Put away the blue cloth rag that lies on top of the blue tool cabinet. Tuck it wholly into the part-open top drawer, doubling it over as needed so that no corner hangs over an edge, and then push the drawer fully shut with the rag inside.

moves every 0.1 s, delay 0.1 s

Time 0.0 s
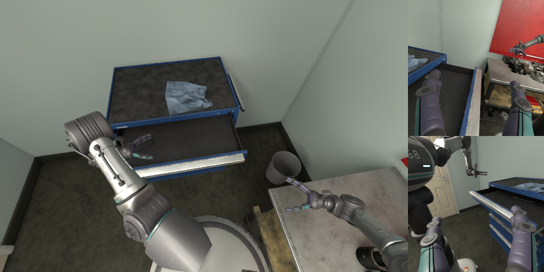C557 R568645288403507525525501597083t500450596i508549597m492549597e600607235 L450641329596507526526489404083t500550596i508451597m492451597e432588308

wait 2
L503501502500501502500
L507503506500502504500
L512505511500504506500
L517507515500505509500
L521509518501506512500
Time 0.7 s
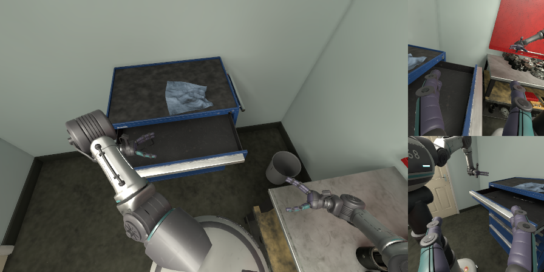C557 R568645288403507525525501597083t500450596i508549597m492549597e600607235 L453643332597512522523491403083t500550596i508451597m492451597e434588309

L526511522501506514500
L531511525502506515500
L537511527503506516500e519495508
L542510529504505517500e520495508
L546509531506503517500e522497509
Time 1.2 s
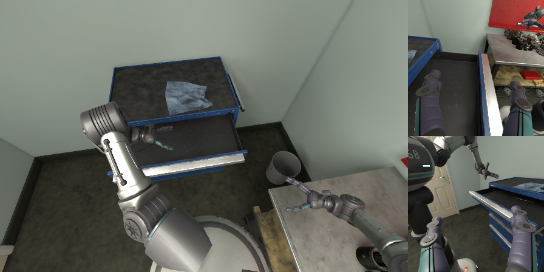C557 R568645288403507525525501597083t500450596i508549597m492549597e600607235 L469649344592538512513498401083t500550596i508451597m492451597e442585313

L546509537508498516500e520501509
L540507546510491513500e514508509
L532502555511483509500e508513509
L524495559511476506500e504515508
L515487559510471503500e502515507
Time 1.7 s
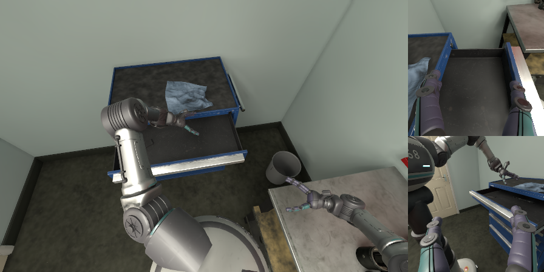C557 R568645288403507525525501597083t500450596i508549597m492549597e600607235 L491653368577558528522517404083t500550596i508451597m492451597e451588319

L505481557508468500500e501515506
L494478551506466498500e500514505
L484478544503466496500
L477480536500467494500
L472483528498468493500
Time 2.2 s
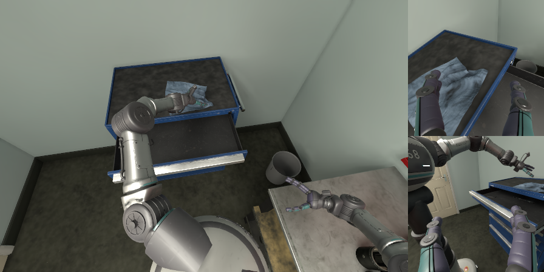C557 R568645288403507525525501597083t500450596i508549597m492549597e600607235 L492644398545552573572527436083t500550596i508451597m492451597e453595322

L470486520497470493500
L472489514496474493500e500506501
L475493509496479494500e498508501
L479496505496484495500e499504500
L485497502497489496500e499503501
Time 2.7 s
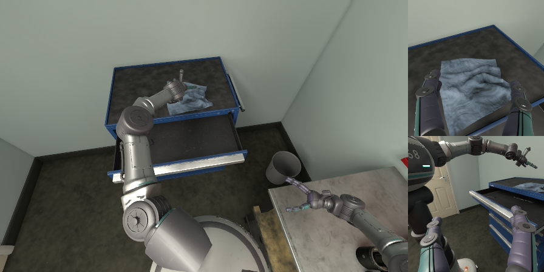C557 R568645288403507525525501597083t500450596i508549597m492549597e600607235 L476637409509554584597513481083t500550596i508451597m492451597e451601323

L492499500498493498500
hold
hold
L500499500
hold
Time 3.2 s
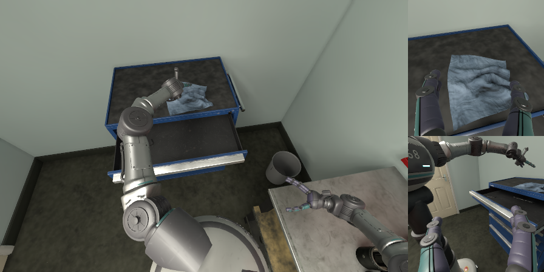C557 R568645288403507525525501597083t500450596i508549597m492549597e600607235 L471637409502556583599509492083t500550596i508451597m492451597e451601323

L500500500
R500504499e500504500 L500504500e499505500
R500511499e500511500 L500511499e499511500
R500518500e500518500 L500518499e500517500
R500523500e500522501 L500523500e501521500
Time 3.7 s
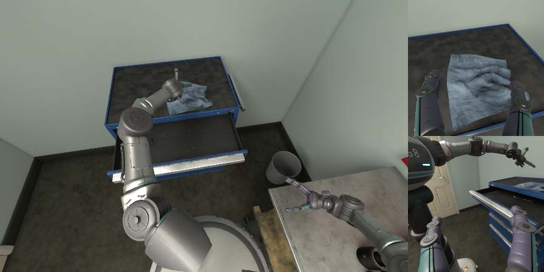C557 R568646288403507525525501597083t500450596i508549597m492549597e600607235 L471637409502556583599509492083t500550596i508451597m492451597e451602323

R500523500e500522501 L500523500e500522500
R500520500e500520500 L500520500e500520500
R499518500e500518500 L500518500e500519499
R499519500e500519500 L500519499e500519500
R500519500e500520500 L500519499e499520500
